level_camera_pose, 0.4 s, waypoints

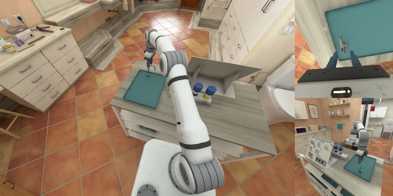R 18 560 738, -4 100 1, -44 -1 -90, 40. Camera 1551, 0 81 58, 100 0 0
R504640434496600501456499410040

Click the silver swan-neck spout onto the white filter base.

R504651435496600502467500406000
